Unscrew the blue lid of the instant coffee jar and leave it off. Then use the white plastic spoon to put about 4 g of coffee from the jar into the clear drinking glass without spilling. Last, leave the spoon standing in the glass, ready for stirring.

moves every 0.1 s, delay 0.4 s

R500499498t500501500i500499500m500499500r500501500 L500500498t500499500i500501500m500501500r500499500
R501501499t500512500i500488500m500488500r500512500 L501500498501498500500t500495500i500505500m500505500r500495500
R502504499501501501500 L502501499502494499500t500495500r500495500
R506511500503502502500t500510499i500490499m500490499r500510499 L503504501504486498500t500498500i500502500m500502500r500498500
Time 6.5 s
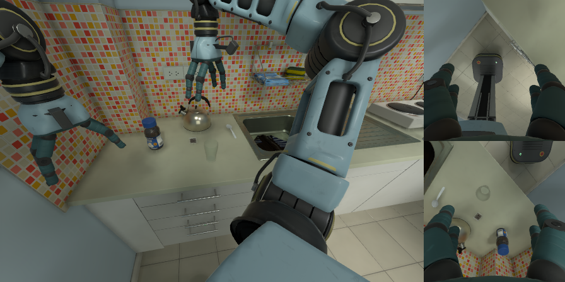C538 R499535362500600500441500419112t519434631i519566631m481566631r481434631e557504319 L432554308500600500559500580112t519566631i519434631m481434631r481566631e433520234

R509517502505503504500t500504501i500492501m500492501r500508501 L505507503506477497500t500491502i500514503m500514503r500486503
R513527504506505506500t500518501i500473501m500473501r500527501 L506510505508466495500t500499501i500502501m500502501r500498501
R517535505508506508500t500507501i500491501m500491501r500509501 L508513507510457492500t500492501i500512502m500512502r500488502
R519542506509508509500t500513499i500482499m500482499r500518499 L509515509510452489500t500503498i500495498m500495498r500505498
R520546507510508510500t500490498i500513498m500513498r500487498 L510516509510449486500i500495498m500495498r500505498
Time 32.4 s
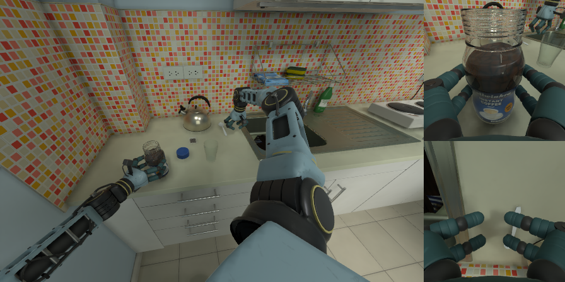C538 R537613427496598518403500475023t519480609i519520609m481520609r481480609e553543343 L443607353536517592593500464071t519543631i519456631m481460631r481539631e416577228

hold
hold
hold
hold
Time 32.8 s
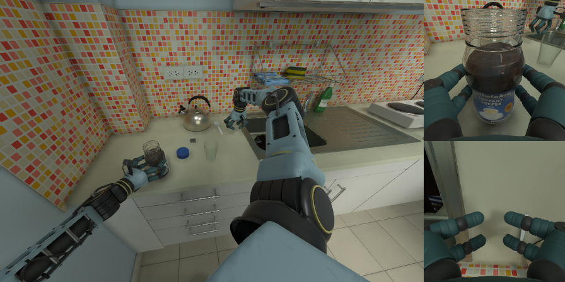C538 R537613427496598518403501475023t519480609i519520609m481520609r481480609e553543343 L443607353536517592593500464071t519543631i519456631m481460631r481539631e416577228

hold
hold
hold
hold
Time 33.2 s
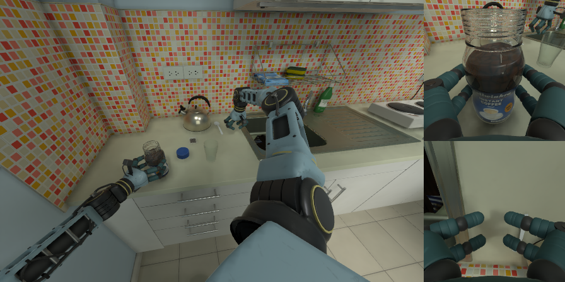C538 R537613427496598518403501475023t519480609i519520609m481520609r481480609e553543343 L443607353536517592593500464071t519543631i519456631m481460631r481539631e416577228

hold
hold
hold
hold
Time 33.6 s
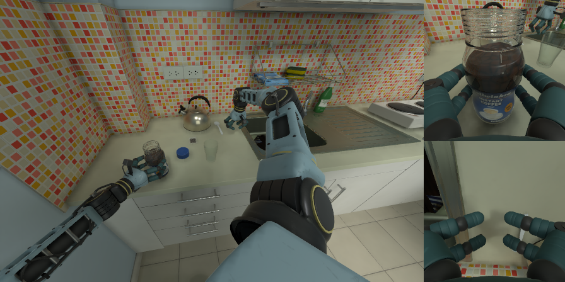C538 R537613427496598518403501475023t519480609i519520609m481520609r481480609e553543343 L443607353536517592593500464071t519543631i519456631m481460631r481539631e416577228

R496500499501500500500
R492502501503500501500
R483505505506500502500
R476508508509500503500
R468511512512500503500
R464513514513500504500
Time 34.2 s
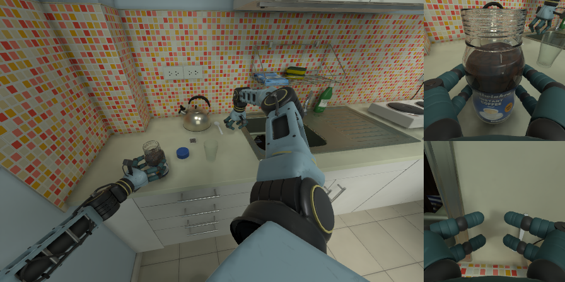C538 R535613428495598520403500475023t519480609i519520609m481520609r481480609e552543343 L443607353536517592593500464071t519543631i519456631m481460631r481539631e416577228

R464515514513500504500
R468516512512500504500
R479516508509500503500
R488516503
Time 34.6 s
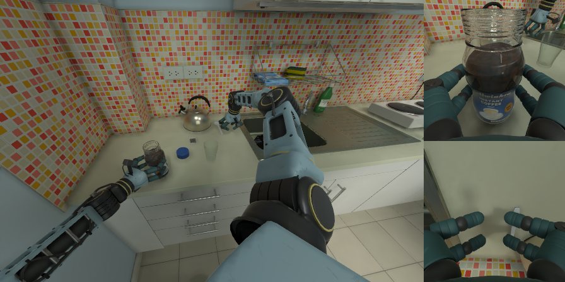C538 R524618433492594532403500475023t519480609i519520609m481520609r481480609e549543344 L443607353536517592593500464071t519543631i519456631m481460631r481539631e416577228

R496515500
R499512498
R500507498
hold
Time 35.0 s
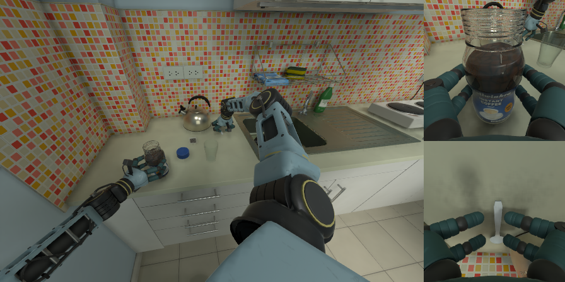C538 R517623437490591540403500475023t519480609i519520609m481520609r481480609e544545345 L443607353536517592593500464071t519543631i519456631m481460631r481539631e416577228

hold
Ri500501501
Rt500500501
hold
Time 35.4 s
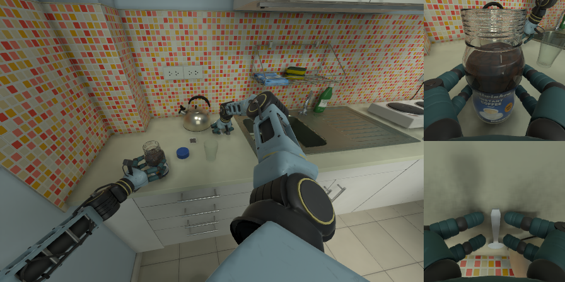C538 R517626437489591541403500475023t518480608i519519608m481520609r481480609e543547346 L443607353536517592593500464071t519543631i519456631m481460631r481539631e416577229

Rt500504501i500496501m500495500r500505500
R500501497
R499500497t500505500i500496500m500495500
Rt500505500i500495500m500495500r500505500
Rt500505500m500495500r500505500
R501500498t500504500i500496500m500495500r500505500
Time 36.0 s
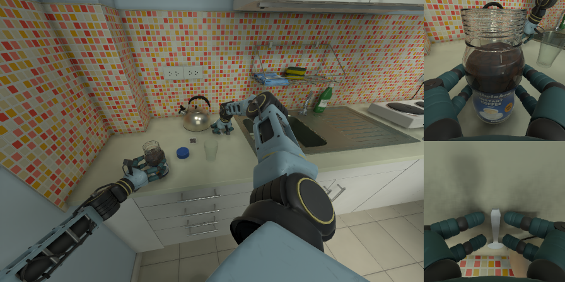C538 R517626437489591541403500475017t518483609i519517609m481516609r481484609e543547346 L443607353536517592593500464071t519543631i519456631m481460631r481539631e416577229

Rt500504501i500496501m500495500r500505500
Rt500504501i500496501m500495500r500505500
Rt500504501i500496501m500495500r500505500
Rt501500500i500499500m500499500r500501500
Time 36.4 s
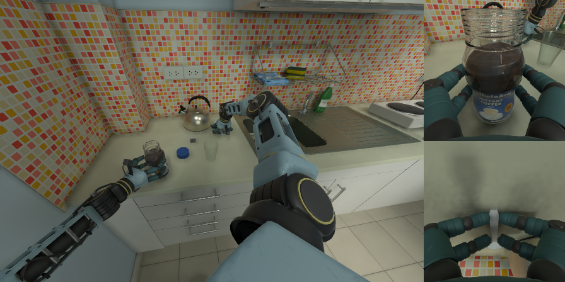C538 R516626437489591541403500475007t518489608i519512608m481510609r481489609e543546346 L443607353536517592593500464071t519543631i519456631m481460631r481539631e416577229

Rt500502498i500497498m500498498r500502498
R502500495t500503498i500496497m500497497r500503497
R503499490e512496497
R506499479499500499500
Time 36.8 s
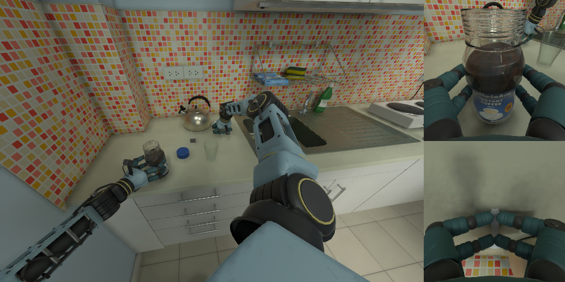C538 R517625437489591541403499475003t519491609i519510609m481507609r481493609e543546346 L443607353536517592593500464071t519543631i519456631m481460631r481539631e416577229

R508499469
R509499462498500499500
R509500459497499500500
R509500459
R508500461497500499500
